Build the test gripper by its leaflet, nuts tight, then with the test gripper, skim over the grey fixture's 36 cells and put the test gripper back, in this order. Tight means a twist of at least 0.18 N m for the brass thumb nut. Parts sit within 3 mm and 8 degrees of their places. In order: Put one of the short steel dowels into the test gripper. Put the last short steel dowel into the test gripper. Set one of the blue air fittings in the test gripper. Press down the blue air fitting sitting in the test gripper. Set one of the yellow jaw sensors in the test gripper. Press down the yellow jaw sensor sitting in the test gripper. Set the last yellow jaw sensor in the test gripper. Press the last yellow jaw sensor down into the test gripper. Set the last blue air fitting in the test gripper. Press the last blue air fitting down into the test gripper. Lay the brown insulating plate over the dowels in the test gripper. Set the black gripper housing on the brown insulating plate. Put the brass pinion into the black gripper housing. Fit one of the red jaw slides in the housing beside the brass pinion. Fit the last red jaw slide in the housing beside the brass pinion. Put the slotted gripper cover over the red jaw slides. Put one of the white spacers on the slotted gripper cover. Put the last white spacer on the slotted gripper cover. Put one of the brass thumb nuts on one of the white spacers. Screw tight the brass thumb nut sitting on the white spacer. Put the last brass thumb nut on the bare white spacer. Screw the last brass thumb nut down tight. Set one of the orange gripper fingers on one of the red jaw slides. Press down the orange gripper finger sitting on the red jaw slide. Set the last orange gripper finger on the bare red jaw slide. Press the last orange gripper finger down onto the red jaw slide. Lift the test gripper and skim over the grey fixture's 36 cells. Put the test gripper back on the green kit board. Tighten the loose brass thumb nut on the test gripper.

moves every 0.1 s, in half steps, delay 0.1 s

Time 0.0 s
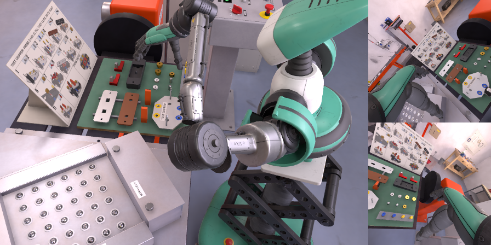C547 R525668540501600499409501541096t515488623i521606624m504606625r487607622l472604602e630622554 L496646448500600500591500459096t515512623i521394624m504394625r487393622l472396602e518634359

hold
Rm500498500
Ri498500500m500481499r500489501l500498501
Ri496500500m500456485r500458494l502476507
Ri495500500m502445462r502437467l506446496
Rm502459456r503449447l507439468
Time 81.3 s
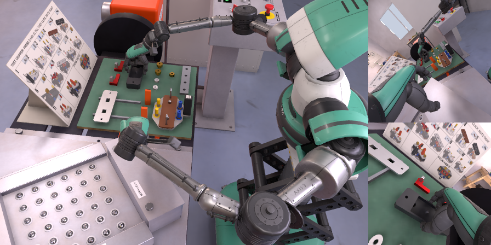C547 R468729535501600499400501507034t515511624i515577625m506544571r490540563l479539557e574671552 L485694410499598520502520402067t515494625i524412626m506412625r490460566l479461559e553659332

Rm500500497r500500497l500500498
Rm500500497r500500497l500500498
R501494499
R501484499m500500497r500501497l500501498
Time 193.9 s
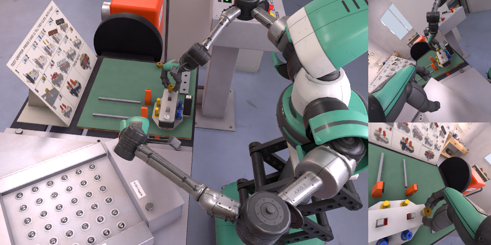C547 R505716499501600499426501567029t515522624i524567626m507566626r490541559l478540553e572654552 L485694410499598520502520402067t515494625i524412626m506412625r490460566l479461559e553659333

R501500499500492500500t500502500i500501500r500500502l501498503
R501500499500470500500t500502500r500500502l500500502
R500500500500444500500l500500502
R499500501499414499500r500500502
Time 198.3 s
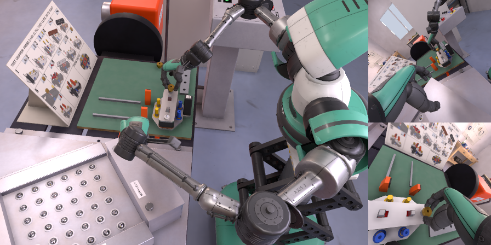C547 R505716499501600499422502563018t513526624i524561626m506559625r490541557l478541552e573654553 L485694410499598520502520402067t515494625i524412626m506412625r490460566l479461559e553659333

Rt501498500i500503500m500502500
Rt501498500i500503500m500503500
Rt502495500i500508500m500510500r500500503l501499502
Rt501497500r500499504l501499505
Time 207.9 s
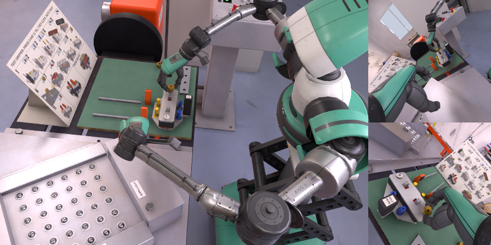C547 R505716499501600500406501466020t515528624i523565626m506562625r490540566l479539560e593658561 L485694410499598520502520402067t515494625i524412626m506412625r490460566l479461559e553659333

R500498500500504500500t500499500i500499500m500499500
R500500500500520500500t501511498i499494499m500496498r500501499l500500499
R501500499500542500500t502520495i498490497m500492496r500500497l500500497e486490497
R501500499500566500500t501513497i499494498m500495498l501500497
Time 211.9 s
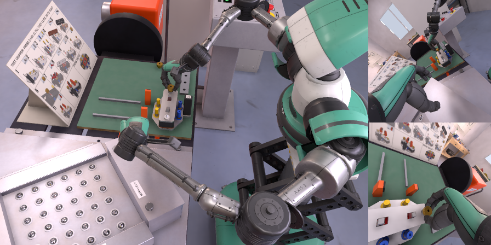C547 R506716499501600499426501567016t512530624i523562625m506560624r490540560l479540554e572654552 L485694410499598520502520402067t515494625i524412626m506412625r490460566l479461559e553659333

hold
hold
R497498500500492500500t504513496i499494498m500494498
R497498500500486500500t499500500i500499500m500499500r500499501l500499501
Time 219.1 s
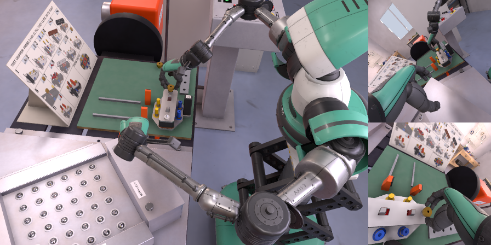C547 R505716499502600500408501538027t509525623i524567625m506566624r490541559l479540554e580655556 L485694410499598521502521402067t515494625i524412626m506412625r490460566l479461559e554658333

R503502500499410501500t505498501r499501505
R501500501499412501500t503504501i500498500m500499501r500500506l500499504
R499498501499428501500t502506500i500496500m500496500
R499498501499448501500t501506500i500496500m500495500
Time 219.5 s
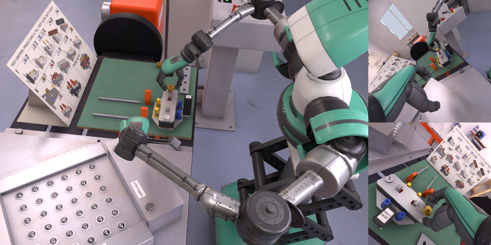C547 R505716499501600500402501478026t514526624i524567625m506568625r490541565l479539559e591657561 L485694410499598520502520402067t515494625i524412626m506412625r490460566l479461559e554659333

R500500500499470501500t501505500i500496500m500495500
Rt500499500i500496500m500495500
Rt500499500i500496500m500495500
R500498500499504499500i500501500m500495500
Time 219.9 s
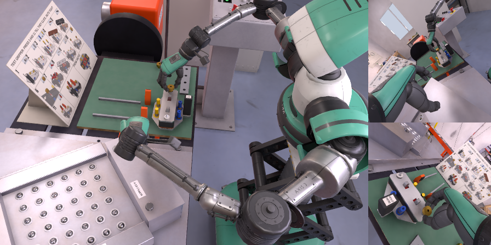C547 R505716499500600500406500465021t515527625i524563626m506562625r490541566l479539559e593657561 L485694410499598520502520402067t515494625i524412626m506412625r490460566l479461559e554658333

R500500500499520499500t500502500i500499500m500499500
R501500501500542500500t501512497i499494498m500496498r500500499l500501499
R503500500501568499500t502522494i498489497m499492496r500500497l501500498
R501498499501586499500t504528490i498486495m499487493l501500497e446486483
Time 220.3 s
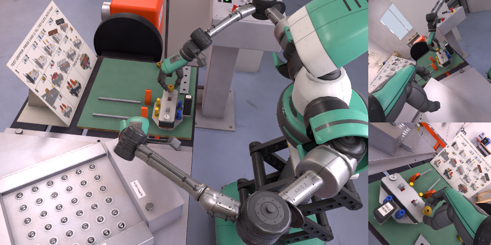C547 R505716499502600499400502494018t513529624i524563625m506561625r490541565l479539558e590657560 L485694410499598520502520402067t515494625i524412626m506412625r490460566l479461559e553658333

R499498499501596501500i497485495r500500497l501501497
R499498501501596501500t509526491m500487494r500500497l501500497
R499496501501578501500t511525490i497486495m500489495l500500498
R499496499501556499500t513526490r499500497l500500498
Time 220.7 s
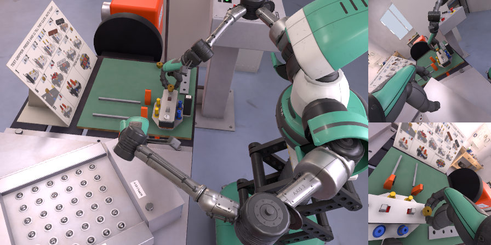C547 R505716499500600499417501556013t507531623i523560625m506558624r491540561l479539555e576655554 L485694410499598520502520402067t515494625i524412626m506412625r490460566l479461559e553659332

R500496497501530499500
Rt515525491r500501497l500501498
R499496496501502499500
Rt517524491i496486495r500501498l500501498
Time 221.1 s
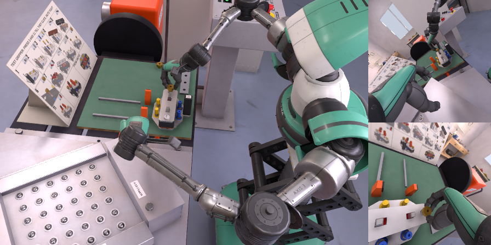C547 R505716499501600500425501567011t507533623i525560625m506557623r490541558l479540553e572655552 L485694410499598520502520402067t515494625i524412626m506412625r490460566l479461559e553659332

hold
Rt518524490i496486494r499501498l500501499
Rt514519494i498489496m499494498r500501499
R497496497500494500500t505507499i500496499m500498499r500500501
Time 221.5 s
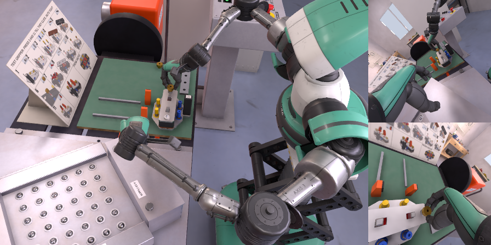C547 R505716499501600500425501567011t508533623i524561625m506557623r490542556l478541551e572655552 L485694410499598520502520402067t515494625i524412626m506412625r490460566l479461559e553659332

R497496497500486500500t500499500i501500500m500501500l500499501
Rt500499500i500501500
R499498496500492500500t500499500i499502500m500502500
R499498496500478500500t501498500i499502500m500503500
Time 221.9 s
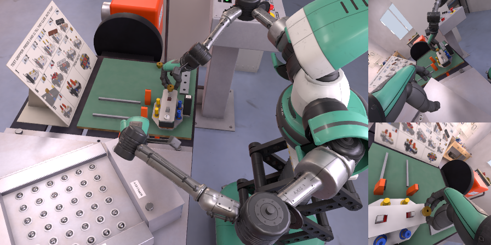C547 R505716499501600500421501561015t506530623i525563625m506559624r490542558l478540552e574655553 L485694410499598520502520402067t515494625i524412626m506412625r490460566l479461559e553659332

R497498497499456499500t502495500i500506500m501507500r500499501l501500501e538498521
R499498499499430499500t506492501i500507500m501510501r500498503l501499502
R501500499499414501500t509500501i500496500m501504501r500499508l501499507
R501502501499422501500t507501501i499495500m500503501
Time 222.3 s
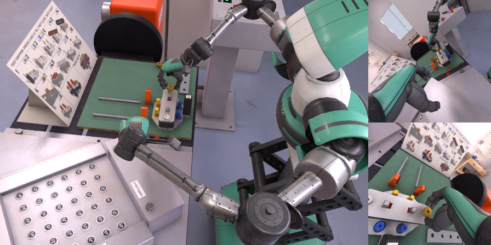C547 R505716498502600500402502520029t512524624i524568626m507568625r490540561l479539555e584656558 L485694410499598520502520402067t515494625i524412626m506412625r490460566l479461559e553659332

R500498503499442501500t503502501m500501501
R500498500499468501500t500501500m500501500
Rt501511497i499494498m499495498r500500499
Rt502521494i499490497m499490497r500500497l500500497
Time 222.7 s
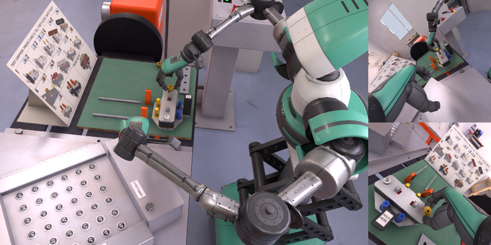C547 R505716498501600500400501492023t515527624i523563625m506567625r490540566l479539559e590657561 L485694410499598520502520402067t515494625i524412626m506412625r490460566l479461559e553659332

R501500501500504500500t501517495i499492498m499493498
R499498501500522500500t501513497i499493498m500498500r500500497l501500497
R499498501500546500500t501515496i498491497m500497499r500500497l501501498e468486487
R499500501501576499500t502517494i498489496m500496498l501501498
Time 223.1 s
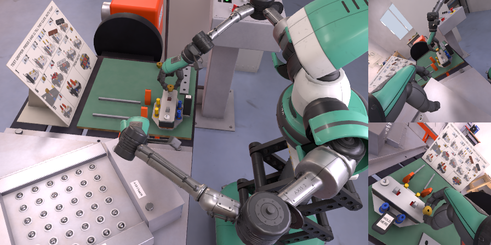C547 R505716498501600499400501509018t514530624i524563625m506563624r490540562l479540556e587656560 L485694410499598520502520402067t515494625i524412626m506412625r490460566l479461559e553659332

R499500501501594499500t504520493i498488496m500495498r500500497l500500498
R499498501500584500500t507522492i497487495m500494497l500500498
R499498501501562501500t509524491i497486495m500494498r500501497l500500498
R499498501503536500500t511524491l500501498
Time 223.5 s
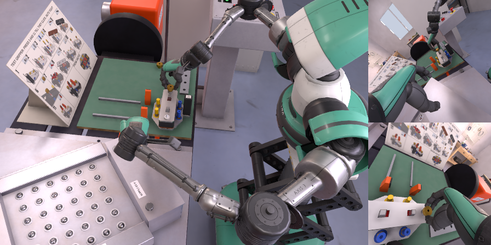C547 R505716499501600499422501562014t508532623i524561625m506561623r490540559l479540553e574654553 L485694410499598520502520402067t515494625i524412626m506412625r490460566l479461559e553659333

R499496501501514499500t513524491r500501498
Rt514524491r499501498l500501499
hold
Rt515524491m500494497r500501499l500501499
hold
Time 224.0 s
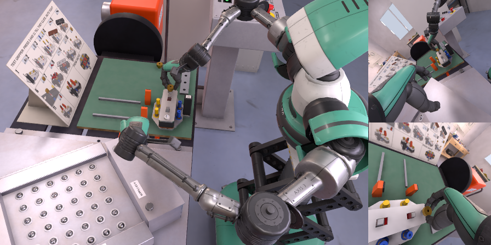C547 R505716499501600500425501566014t508532623i524561625m506560623r490542556l478542551e572654552 L485694410499598520502520402067t515494625i524412626m506412625r490460566l479461559e553659333

R497498500500500500500t512518494i498489496m500496498
R497498500500492500500t504506499i499496499m500499500
R499498499500486500500t499500500i500501500m500501500r499500500l500499501
R499498499500490500500t500499500i500502500m500502500
R499498499500492500500t500499500i500502500m500502500
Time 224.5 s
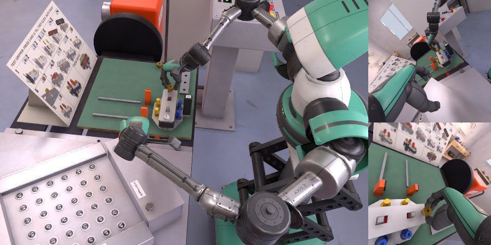C547 R505716499501600500421501562016t507530623i524562625m506561623r490542556l478541551e574655553 L485694410499598520502520402067t515494625i524412626m506412625r490460566l479461559e553659333

R499498499500478500500t501498500i500502500m500503500
R500498500500458500500t502495500i500505500m500506501r500499501l501500501
R500500500499432499500t506495500i500505500r500499504e558502530
R501500501499416499500t508500501i500498500m500501502r500499510l501498508
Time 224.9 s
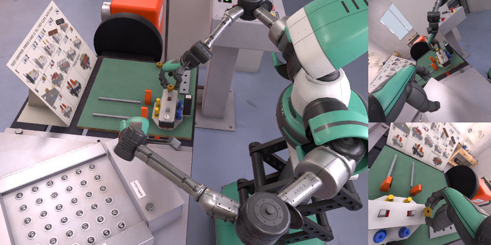C547 R505716499501600500409501542025t508526623i524566625m506566623r490541557l478541552e581655557 L485694410499598520502520402067t515494625i524412626m506412625r490460566l479461559e553659332

R501500501499424501500t506500501i500497501
R500498500497444503500t503500501i500496500m500497501
R501500499499468501500i500495500m500496500
Rt500499500i500494500m500495500
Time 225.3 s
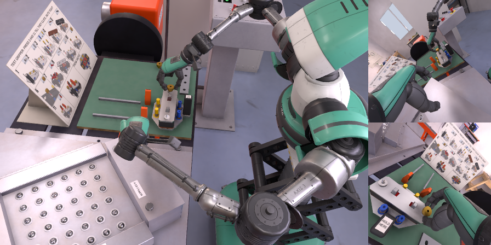C547 R505716499501600500400501494025t515525624i524564625m506565625r490541566l479539560e590657560 L485694410499598520502520402067t515494625i524412626m506412625r490460566l479461559e553659332

R500500500m500495500
R501500501500504500500i499501500m500495500
R501500501500522500500m500495500
R503500500499546499500t500507499i499494499m500498499r500500499
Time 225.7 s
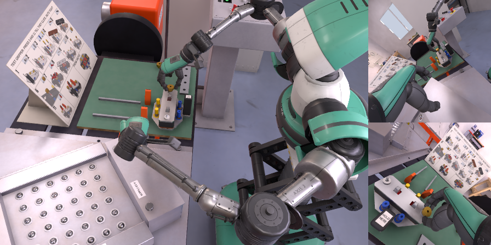C547 R505716499501600500400501495022t515524624i524562626m506560626r490541566l479539560e589657560 L485694410499598520502520402067t515494625i524412626m506412625r490460566l479461559e553659332

R501500499499576499500t501518496i498487497m500493496r500500497l500500498e445486479
R501500499501594499500t502527491i497483494m500489493l501500497
R501498499503584500500t504526491i497483494m499488494r500500497
R501498499503562500500t507527490i497483493m499487494r500500497l501501497
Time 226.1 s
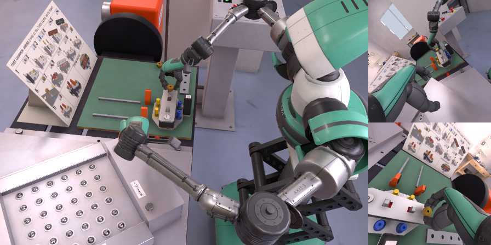C547 R505716499501600499413501549015t510529623i524559626m507559625r490541564l479539558e576655554 L485694410499598520502520402067t515494625i524412626m506412625r490460566l479461559e553659332

R501498501501534499500t511527491i497484494m499486494
R501498501500512500500r500500497l500500498
Rt515527490m499485493r500501497l500500498
R503498500
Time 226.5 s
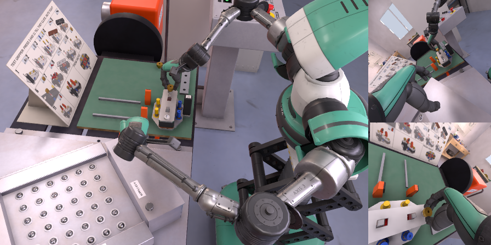C547 R505716499501600499425501566014t507529623i525557625m507560625r490541561l479540555e572655552 L485694410499598520502520402067t515494625i524412626m506412625r490460566l479461559e553659332

Rt516527490r500501497l500501498
hold
hold
Rt516528490i496484494r500501498l500501498
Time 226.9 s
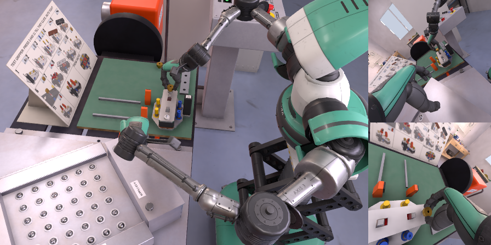C547 R505716499501600499425501566014t509529623i525558626m507560625r490542558l478540553e572655552 L485694410499598520502520402067t515494625i524412626m506412625r490460566l479461559e553659333

R501498499
Rt517528489i495484493l500501499
hold
Rt518528489i495483493r500501500
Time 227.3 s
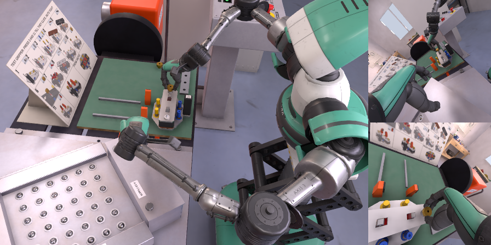C547 R505716499501600499425501566015t510529624i525558626m507559625r490542556l478542551e572655552 L485694410499598520502520402067t515494625i524412626m506412625r490460566l479461559e553659333

hold
hold
R500496497500502500500t509515496i497491497m499492497
Rt499500500i499500500m500500501r500499500
Rt499499500i499501500m500501500
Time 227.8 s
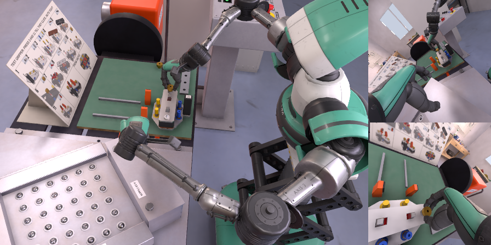C547 R505716499501600499425501566016t512529624i526559626m507560625r490543556l478542551e572655552 L485694410499598520502520402067t515494625i524412626m506412625r490460566l479461559e553659333

R500494497t500498500i499502500m500501500
R501486499t501498500i499502500m500502499
R499474504500498500500t501500500i499499500m500499499
R494468528500488500500t501496500i500506499m500505499r500500501l500499501e532490519
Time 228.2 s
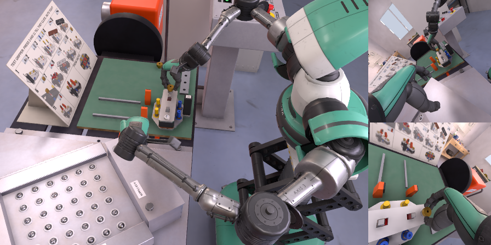C547 R505714499501600499425501566021t511526624i525562626m508563626r490542556l478542551e573654552 L485694410499598520502520402067t515494625i524412626m506412625r490460566l479461559e553659332

R488468559500476500500t503492500i499512499m499510500r500498503l500500503e558496530
R481480586500462500500t503494500i499511499r500499506l500499503e586508541
R477492605500452500500t503498500r500499504l501498506
R474496610500446500500r500500503
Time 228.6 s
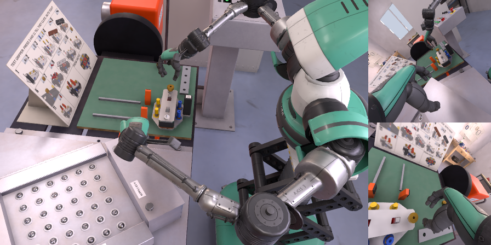C547 R501708512501600499412501548037t513520624i524572625m507571625r490541561l478541554e588655560 L485694410499598520502520402067t515494625i524412626m506412625r490460566l479461559e553659333

R475502609500442500500r500500502l500500503
R473500609499442501500r500500502l500500502
R474504610499444501500r500500502
R475518606500446503500r500500502
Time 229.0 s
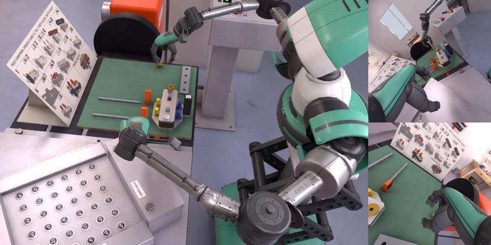C547 R496709535502600499400502508037t515521624i524573625m507572625r490541563l478539558e600658563 L485694410499598520502520402067t515494625i524412626m506412625r490460566l479461559e553659333

R478536592500452503500r500500502l501500501
R486552557500462503500
R493560524501474501500
R499550507501486501500
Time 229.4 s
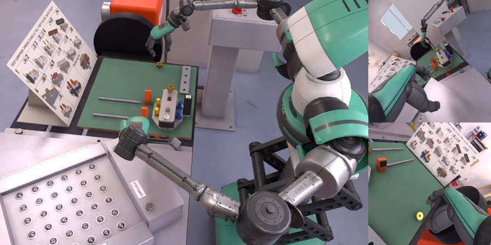C547 R491717551501600499403501476037t515521624i524573625m507572625r490541565l479539560e597659562 L485694410499598520502520402067t515494625i524412626m506412625r490460566l479461559e553659333

R501532501
R503516500
hold
hold
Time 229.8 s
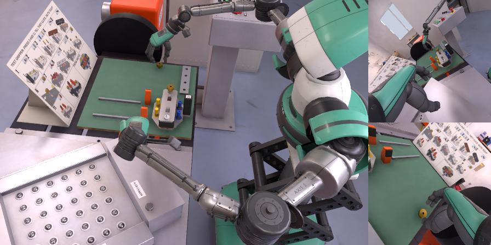C547 R492724552501600499404501472037t515521624i524573625m507572625r490541566l479539560e596660562 L485694410499598520502520402067t515494625i524412626m506412625r490460566l479461559e553659333

hold
hold
R500506500
R500516500
R500524500
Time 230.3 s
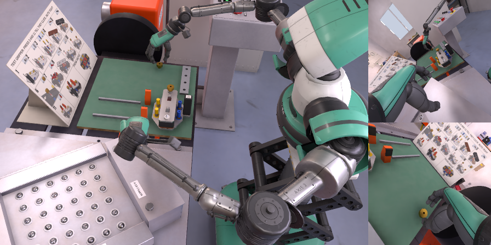C547 R491725552501600500404501472037t515521624i524573625m507572625r490541566l479539560e596660562 L485694410499598520502520402067t515494625i524412626m506412625r490460566l479461559e553659333

R501524501t500502500i500497500m500497500
R501522501t500504500i500495500m500495500
R500516500t500504500m500495500
Rt500504500i500495500m500495500
